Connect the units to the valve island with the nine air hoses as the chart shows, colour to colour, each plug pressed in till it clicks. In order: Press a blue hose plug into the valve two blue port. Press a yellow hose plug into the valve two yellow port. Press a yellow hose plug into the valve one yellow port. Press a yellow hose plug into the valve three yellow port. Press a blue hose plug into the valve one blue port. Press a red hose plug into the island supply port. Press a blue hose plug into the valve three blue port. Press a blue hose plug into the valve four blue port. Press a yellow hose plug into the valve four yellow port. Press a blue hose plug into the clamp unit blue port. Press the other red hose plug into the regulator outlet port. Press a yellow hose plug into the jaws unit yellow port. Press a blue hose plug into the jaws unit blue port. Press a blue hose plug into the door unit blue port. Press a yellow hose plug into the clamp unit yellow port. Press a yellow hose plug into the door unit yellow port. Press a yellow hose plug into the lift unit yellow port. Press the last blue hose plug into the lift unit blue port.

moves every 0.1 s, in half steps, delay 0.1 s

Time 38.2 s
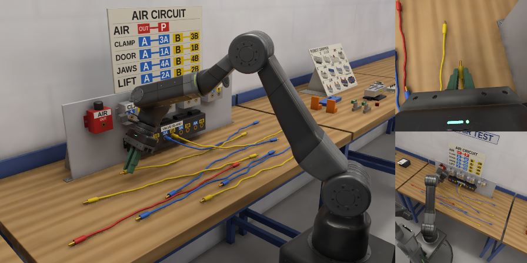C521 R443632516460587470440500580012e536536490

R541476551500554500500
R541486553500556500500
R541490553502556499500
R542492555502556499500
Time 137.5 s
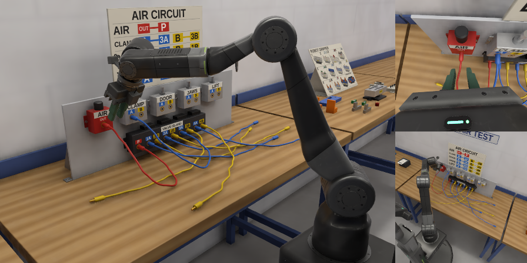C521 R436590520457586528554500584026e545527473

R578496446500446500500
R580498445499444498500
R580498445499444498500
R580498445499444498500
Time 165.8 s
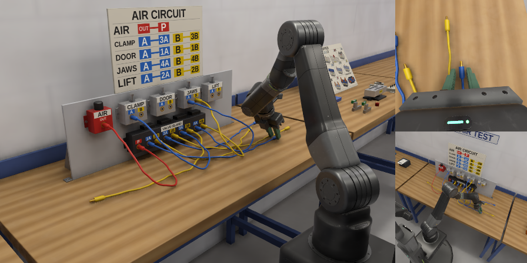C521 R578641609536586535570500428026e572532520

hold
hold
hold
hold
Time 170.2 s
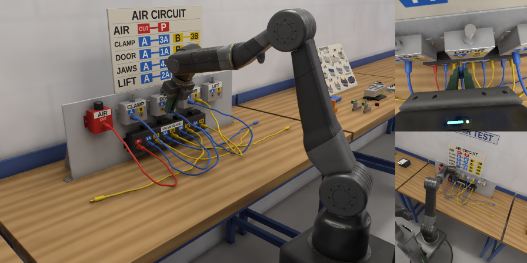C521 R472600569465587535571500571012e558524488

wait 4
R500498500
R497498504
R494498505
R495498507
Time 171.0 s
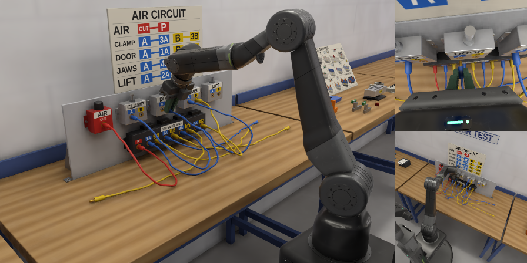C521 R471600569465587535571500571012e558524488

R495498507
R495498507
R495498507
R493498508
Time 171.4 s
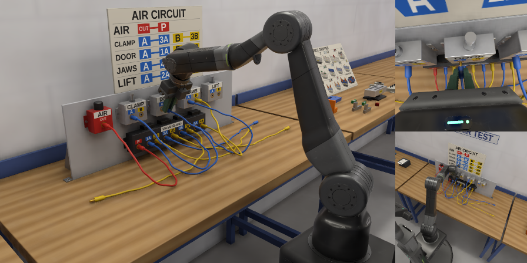C521 R470599571465587535570500571012e556525490

R493498508
R489498510
R489500510
R490500512
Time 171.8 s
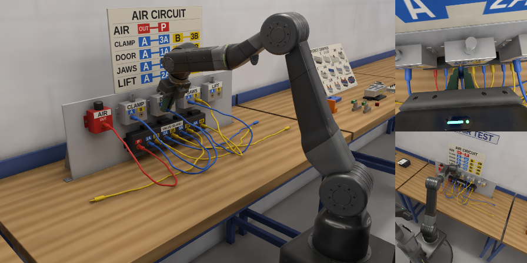C521 R469599572466587534571500571012e555526491

R486500513
R484500517
R484500517
hold
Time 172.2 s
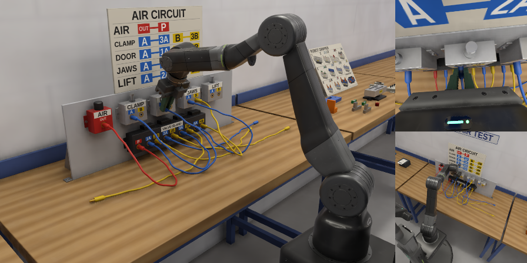C521 R468599573466588534571500571012e553527492

R491500509
R494500505
R497500504
R500500500
R502498499
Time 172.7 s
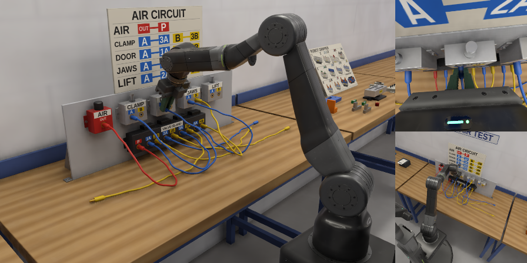C521 R468599573465587534571500571012e553527492

R505498496
R506498495
hold
R506498495500500500500
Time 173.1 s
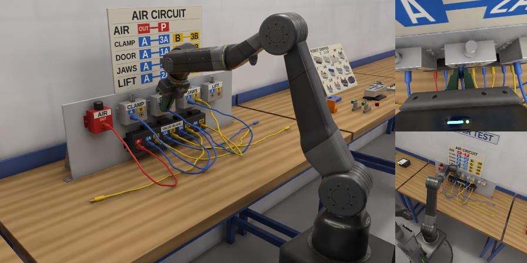C521 R468600573464587535570500571012e554526491

hold
hold
R505498496499500498514
R503498496
hold
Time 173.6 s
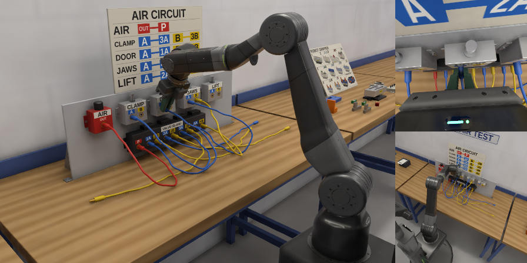C521 R468600573464586536570500571012e555526491

hold
hold
R504498498
R506492495
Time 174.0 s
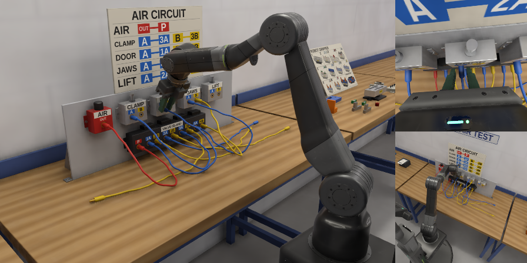C521 R468600572465587535570500571026e554526491

R509484491
R508472480500496500500
R504462467500490500500
R491458444500480500500
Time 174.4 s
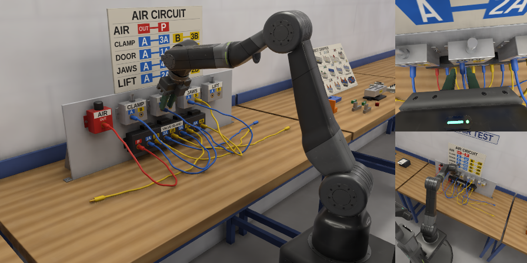C521 R469595570464587534569500572026e556525489

R474466424500470500500
R454476402500458500500
R442488390500450500500
R437496384500446500500
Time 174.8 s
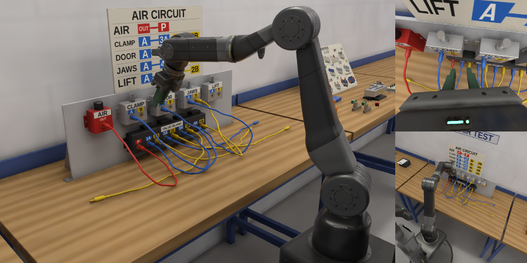C521 R462589552457587525549499587026e560522484

R438498381498444501500
R438498381498444501500
R439500383498446501500
R441510388500448500500
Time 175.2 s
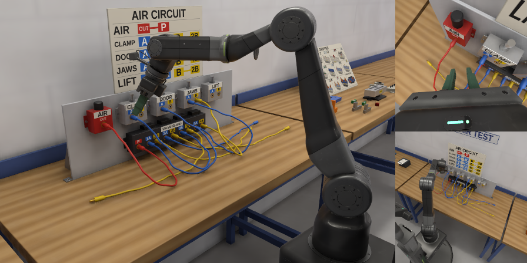C521 R448589527451587506510499599026e557522479

R447526395500450500500
R454550409498458501500
R463574424498464501500
R471598441498470501500
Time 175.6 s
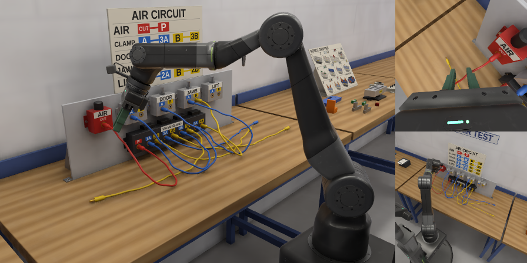C521 R437597506452587489477500597026e550525476

R477610449498476501500
R479610452500478500500
R481600456501480502500
R483580460500482500500
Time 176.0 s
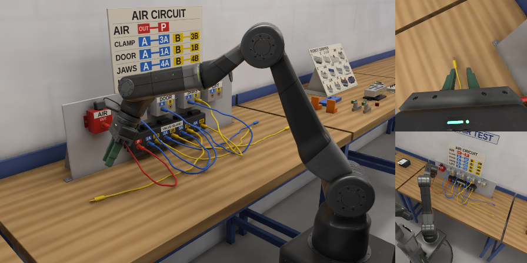C521 R431620495455587480459500591026e539531476

R485558465500484500500
R490534474498488501500
R497516484498492501500
R501504493
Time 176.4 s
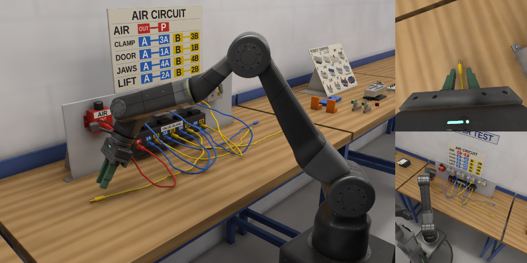C521 R427632488457587475449500586026e531537475

R501500497500498500500
hold
hold
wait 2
R502502499
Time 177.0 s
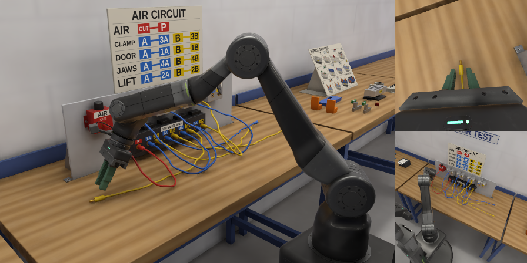C521 R427632488457587474448500586026e530537475

R501508497
R498518496
R496526497
R496532497
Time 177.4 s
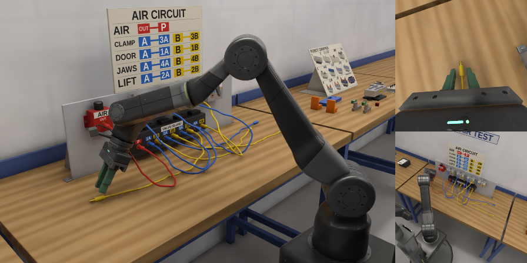C521 R427635487458587474448500586026e529538475

R496530495501498502500
R498520496
R501512497500500500474
hold
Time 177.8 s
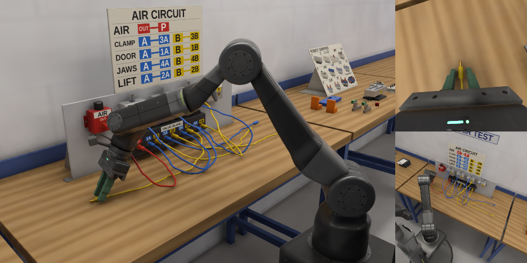C521 R426641486457587474448500585026e526541475

R502500499
hold
hold
hold
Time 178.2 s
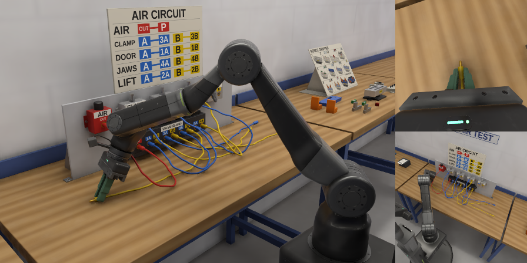C521 R426642486458587474448500585012e525541475

hold
R503490501
R504480503500502500500
R508460512500508500500
R516442523501516502500
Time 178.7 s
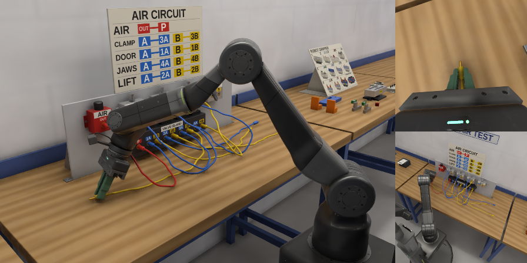C521 R426639487457587474449500586012e526540475

R525418537501524502500
R530402543500528500500
R532390547500530500500
R530384548500532500500
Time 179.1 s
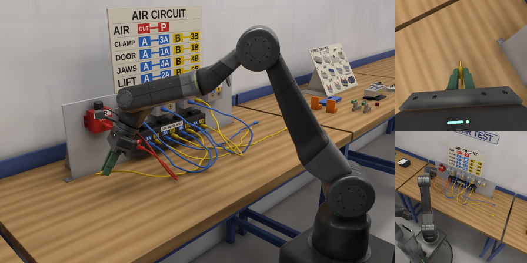C521 R431618496452586484468500595012e540531475

R532382547500532500500
R532388547500532500500
R535406554502536499500
R540426563502540499500
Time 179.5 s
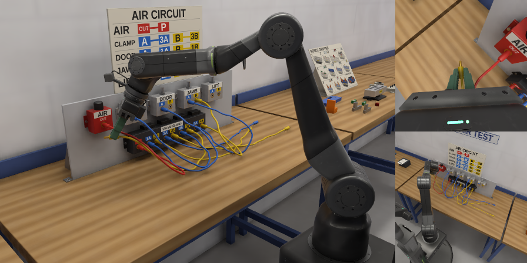C521 R437597505450586494489500599012e549525475

R548454572500546500500
R553478577500550500500
R555492580500552500500
R555496580500554500500
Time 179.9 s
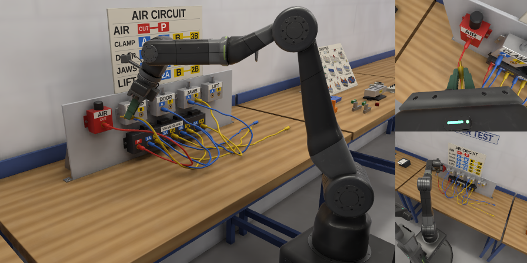C521 R447589521451587512523500597012e557522475

R555502580502554499500
R554508578502552499500
R542520573500544500500
R529530564500536500500
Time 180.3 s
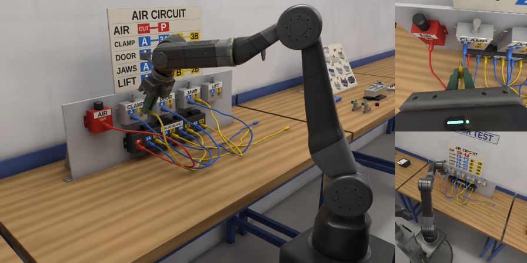C521 R458590538459587529558500581012e560521477

R508538554502524499500
R492536542503514501500
R483526533
R483514524
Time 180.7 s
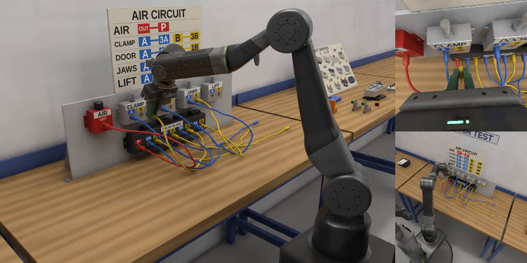C521 R458598549465586536571500571012e556523481

R488504512
R495498504
R501496502
hold
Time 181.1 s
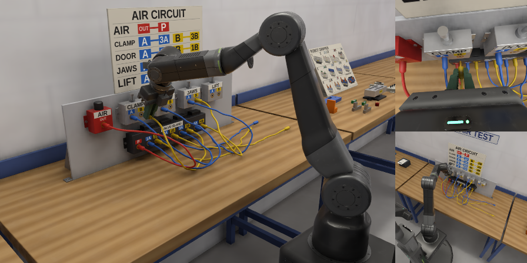C521 R456599551464586536570500571012e552525483

hold
R502498499
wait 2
R501498502
R499498503499500498500
R496500506
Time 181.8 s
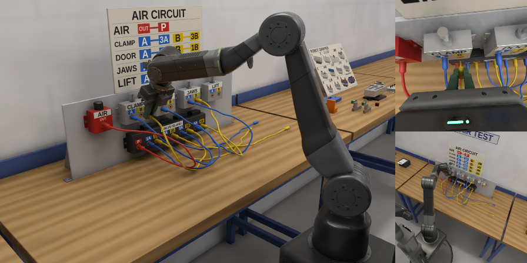C521 R455599552464586536570500571012e551525483

R495500507
R496498506
R496496506
R496496506
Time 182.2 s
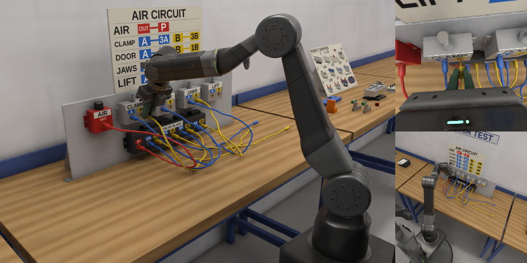C521 R454600553465587535570499571012e549527484

R495498507
R495498507
R493498508
R492498511
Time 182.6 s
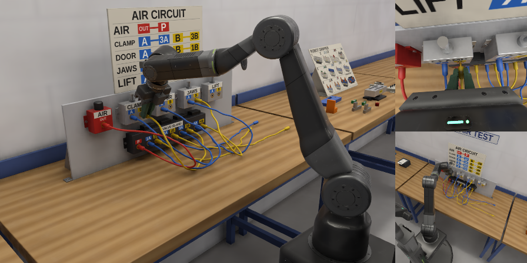C521 R453600554466587535571499571012e548527485

R492498511
R491498509
R490498512
R486498513
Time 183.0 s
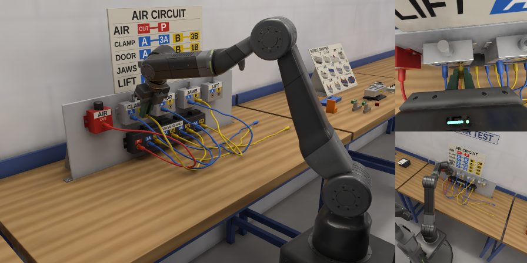C521 R452599555466587535571499571012e547528486

R486498516
R484500517
hold
R492498511
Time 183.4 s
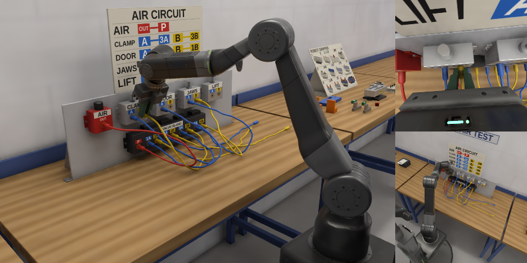C521 R451599556466588534571499571012e545529487

R495498507
R497498504
R501498502502500504500
R502498499
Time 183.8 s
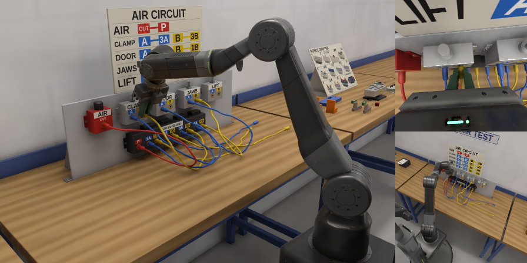C521 R451600556466587535570499571012e546529486

R505498497
R507498496
hold
hold
